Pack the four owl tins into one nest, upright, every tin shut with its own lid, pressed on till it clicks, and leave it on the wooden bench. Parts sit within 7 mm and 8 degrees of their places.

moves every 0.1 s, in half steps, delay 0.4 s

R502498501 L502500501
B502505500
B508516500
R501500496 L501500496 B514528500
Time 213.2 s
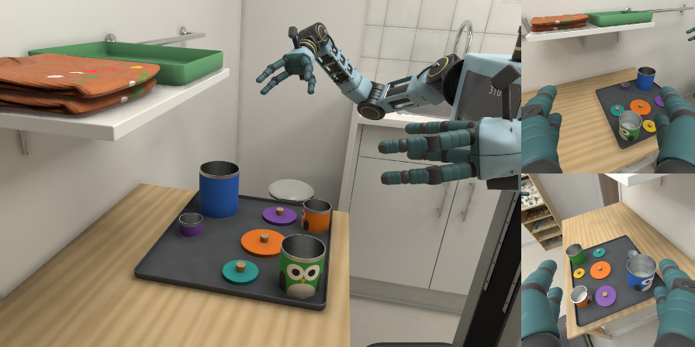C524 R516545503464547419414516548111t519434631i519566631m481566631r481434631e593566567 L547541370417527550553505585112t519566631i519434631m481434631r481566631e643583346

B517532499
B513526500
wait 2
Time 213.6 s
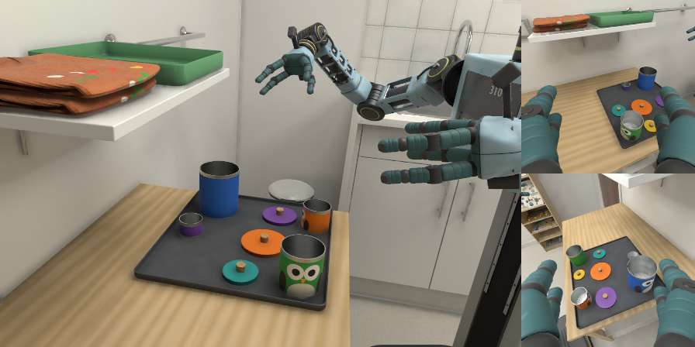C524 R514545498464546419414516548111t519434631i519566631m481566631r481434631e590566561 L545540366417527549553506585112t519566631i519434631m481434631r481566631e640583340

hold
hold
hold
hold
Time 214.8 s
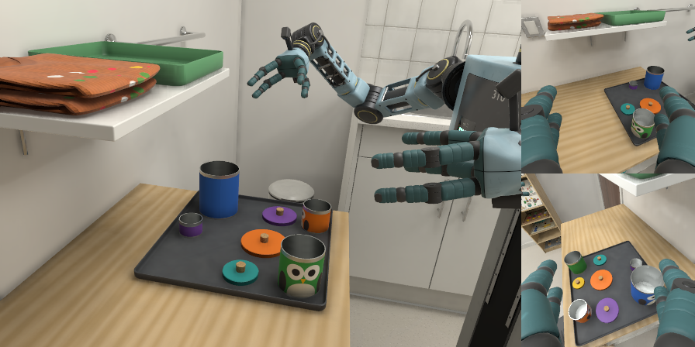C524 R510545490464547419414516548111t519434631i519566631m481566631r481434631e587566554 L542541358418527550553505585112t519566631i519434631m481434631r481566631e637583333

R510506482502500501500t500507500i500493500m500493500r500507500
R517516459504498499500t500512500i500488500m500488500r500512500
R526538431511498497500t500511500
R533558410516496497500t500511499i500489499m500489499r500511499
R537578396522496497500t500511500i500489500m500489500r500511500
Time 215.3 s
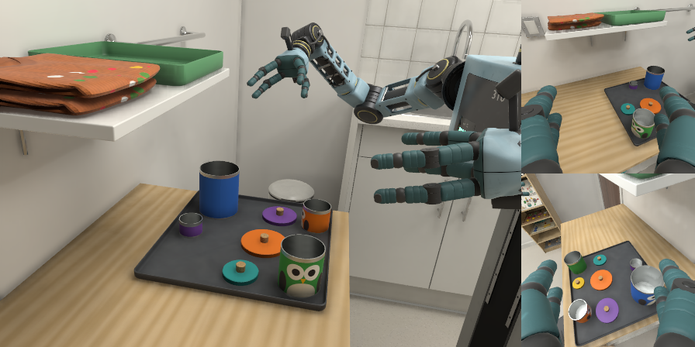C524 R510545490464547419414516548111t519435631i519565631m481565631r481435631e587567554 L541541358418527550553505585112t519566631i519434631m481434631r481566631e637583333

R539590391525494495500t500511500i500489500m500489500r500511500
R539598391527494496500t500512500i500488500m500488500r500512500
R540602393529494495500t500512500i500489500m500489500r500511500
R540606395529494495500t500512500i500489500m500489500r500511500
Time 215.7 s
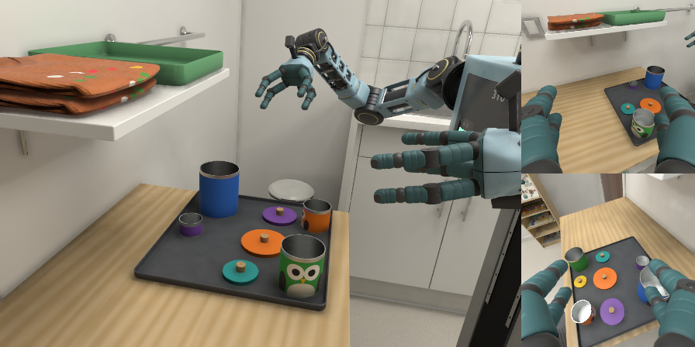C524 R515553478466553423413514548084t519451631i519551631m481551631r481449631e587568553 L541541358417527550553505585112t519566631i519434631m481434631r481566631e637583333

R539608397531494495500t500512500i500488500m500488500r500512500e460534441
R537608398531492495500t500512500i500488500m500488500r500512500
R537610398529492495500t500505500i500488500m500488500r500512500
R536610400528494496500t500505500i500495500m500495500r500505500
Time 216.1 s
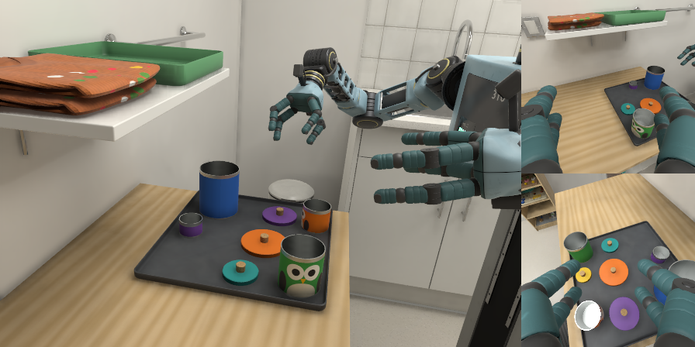C524 R520569461469565431412509547057t519465631i519538631m481538631r481462631e583571548 L541541358417527550553505585112t519566631i519434631m481434631r481566631e637583333

R537610403527494496500t500501500
R535604410524496497500t500506498i500494498m500494498r500506498
R532594420520496498500t500501500i500498500m500498500r500502500
R524576436515496499500t500504499i500493498m500493498r500507498
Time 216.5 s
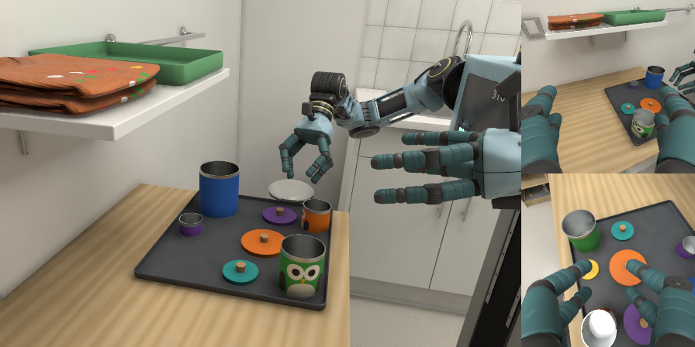C524 R526587446474576441411504545035t519475631i519526631m481526631r481474631e577577537 L541541358417527550553505585112t519566631i519434631m481434631r481566631e637583333

R519556454t500499501i500500501m500500501r500500501
R512532475
R508516488i500502501m500502501r500498501
Rt500499500
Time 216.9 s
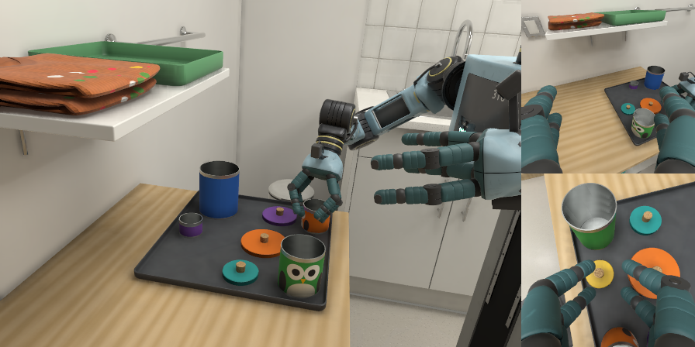C524 R530602433476583450410501543028t519478631i519523631m481523631r481477631e573582526 L541541358417527550553505585112t519566631i519434631m481434631r481566631e637583333

hold
hold
hold
hold
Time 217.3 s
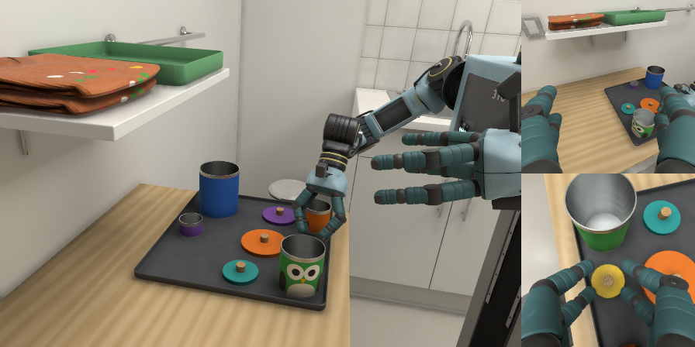C524 R532607429477584451409500542029t519477631i519523631m481523631r481477631e573583524 L542541358418527550553505585112t519566631i519434631m481434631r481566631e637583333

R501498503
hold
R503496505
hold
R503498503
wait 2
R496506492
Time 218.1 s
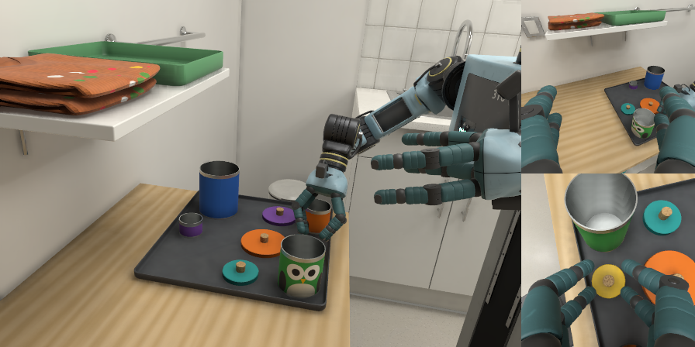C524 R532606429477584451409500542030t519477631i519523631m481523631r481477631e573583524 L541541358418527550553505585112t519566631i519434631m481434631r481566631e637583333

R492514485
R492528481503500499500
R493540483e505516478
R497542491
R499536496
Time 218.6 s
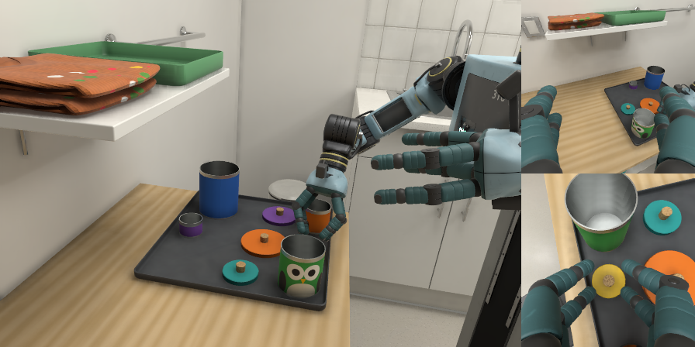C524 R531607428477584451410500543030t519477631i519523631m481523631r481477631e573583523 L542541358418527550553505585112t519566631i519434631m481434631r481566631e637583333

hold
hold
R501504503
hold
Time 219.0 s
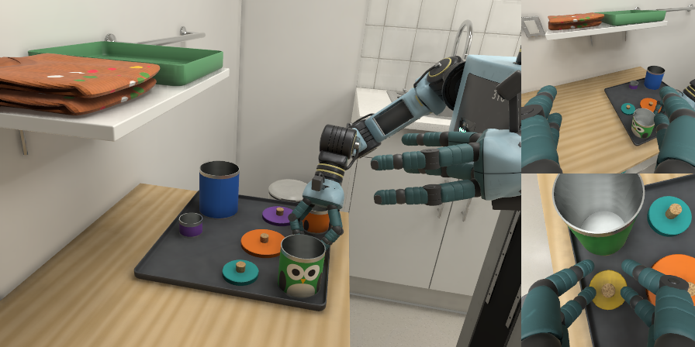C524 R530613426478585452409500542030t519477631i519523631m481523631r481477631e574585520 L541541358418527550553505585112t519566631i519434631m481434631r481566631e637583333

hold
hold
Rm500492500r500508500
Rm500486496r500514496
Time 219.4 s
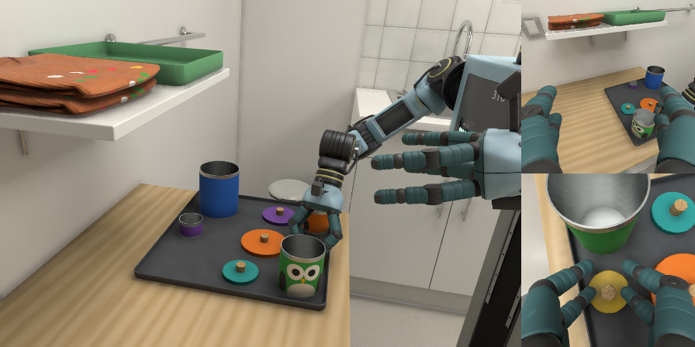C524 R530615426477585452409500542030t519477631i519523631m481523631r481477631e574585520 L541541358418527550553505585112t519566631i519434631m481434631r481566631e637583333

Rm500486496r500514496
Rm500486495r500514495
Rm500487495r500513495
hold
hold
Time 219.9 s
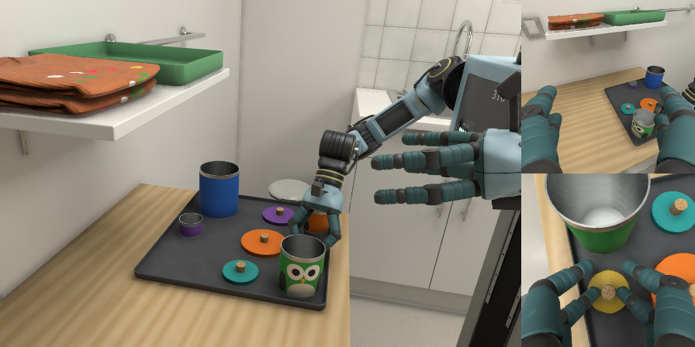C524 R530615426477585452409500543030t519477631i519523631m481515630r481485630e574585520 L541541358418527550553505585112t519566631i519434631m481434631r481566631e637583333

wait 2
R499480504500502500500
R495460509500504500500
R473446525497514501500
R449446541499524502500
R423456551500536500500
R401466553500544500500
R391476547500550500500
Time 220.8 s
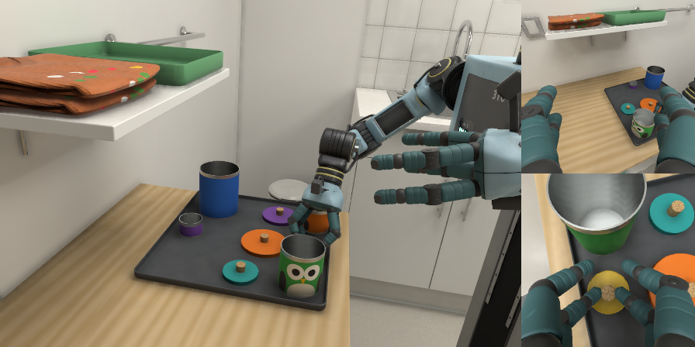C524 R530612427477585452410500544030t519477631i519523631m481515630r481485630e573584521 L541541358418527550553505585112t519566631i519434631m481434631r481566631e637583333

R387482540500552500500e476486471
R387484531499554502500
R387486527499554502500
R383486524499554502500
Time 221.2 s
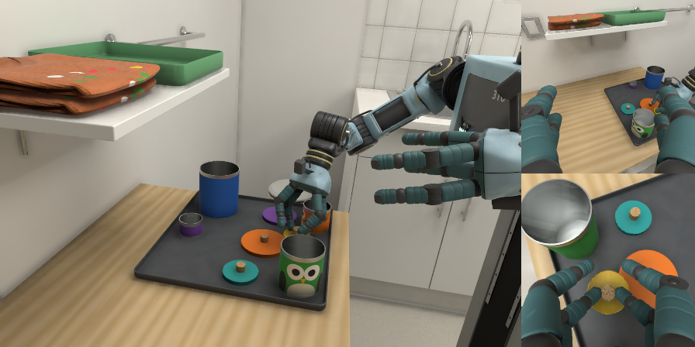C524 R518605434469585457420500559030t519477631i519523631m481515630r481485630e570581521 L542541358418527550553505585112t519566631i519434631m481434631r481566631e637583333

R381486523499552502500
R383486524501548503500
R392488524501544503500
R411492522501534503500e467454460
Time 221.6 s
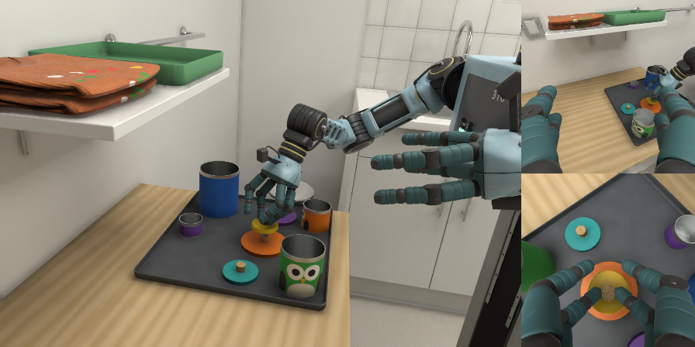C524 R499603438458585467439501579030t519477631i519523631m481515630r481485630e565578515 L541541358417527550553505585112t519566631i519434631m481434631r481566631e637583333

R433496521499524502500
R460496514499514502500
R480498510
hold
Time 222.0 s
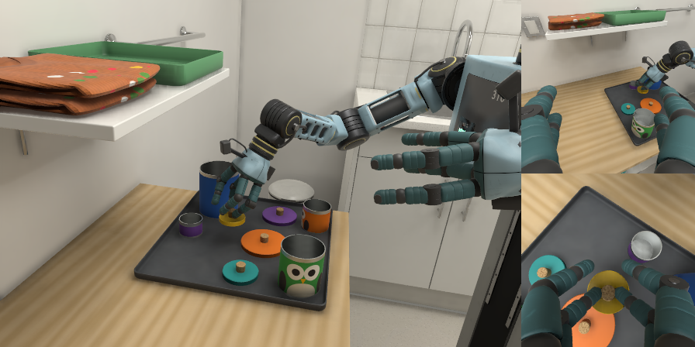C524 R481601442451585479461500592030t519477631i519523631m481515630r481485630e559572506 L541541358417527550553505585112t519566631i519434631m481434631r481566631e637583333

hold
hold
hold
R487488507
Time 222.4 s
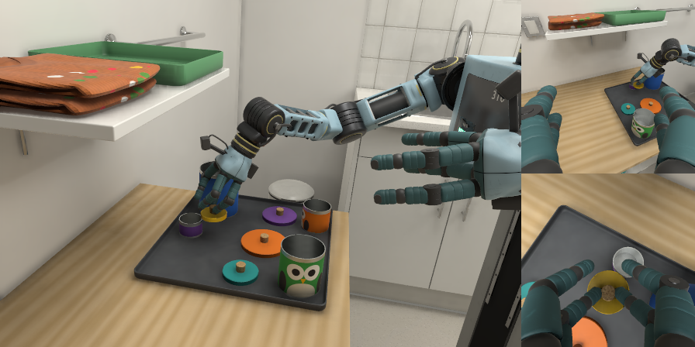C524 R474601444450585483469500595030t519477631i519523631m481515630r481485630e558569505 L541541358418527550553505585112t519566631i519434631m481434631r481566631e637583333

R471478512
R448476519
R435486526
R440510523
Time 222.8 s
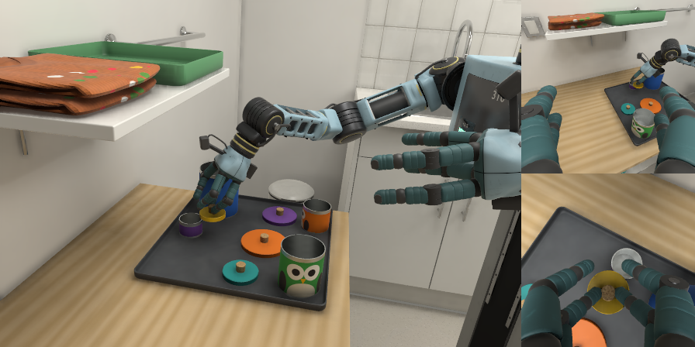C524 R474601444449585483469500595030t519477631i519523631m481515630r481485630e557569505 L541541358418527550553505585112t519566631i519434631m481434631r481566631e637583333

R453532521
R473544512
R487544508
R496538505
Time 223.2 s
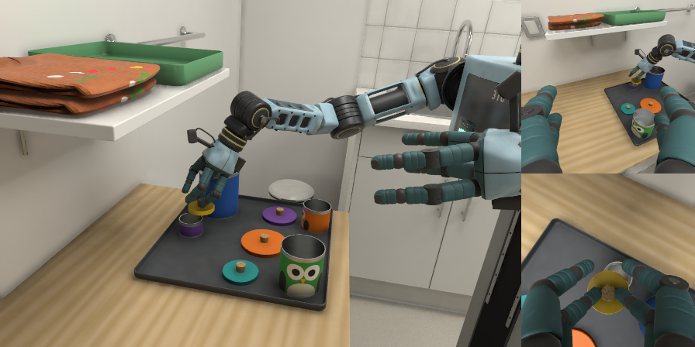C524 R465599447450585483469500595030t519477631i519523631m481515630r481485630e555563501 L541541358417527550553505585112t519566631i519434631m481434631r481566631e637583333

R501530503
R503520503
hold
hold
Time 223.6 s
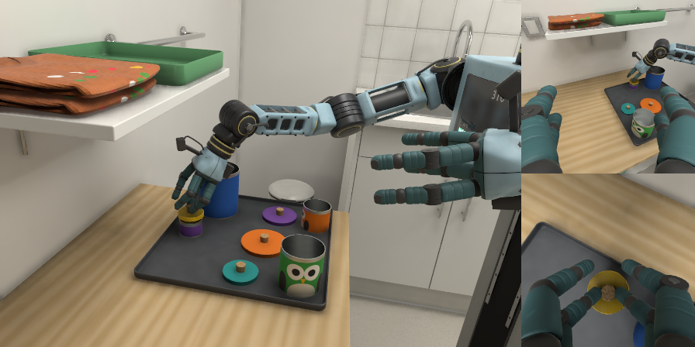C524 R461605448450585483469500595030t519477631i519523631m481515630r481485630e554562498 L541541358418527550553505585112t519566631i519434631m481434631r481566631e637583333

hold
hold
R501510503
R499518502
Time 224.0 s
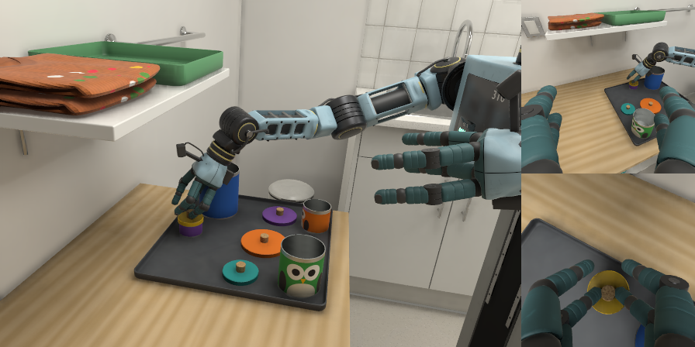C524 R461607448449584483469500595030t519477631i519523631m481515630r481485630e555563498 L542541358417527550553505585112t519566631i519434631m481434631r481566631e637583333

R499524502
R499528502
R499530502
R499530502
R499530504
hold
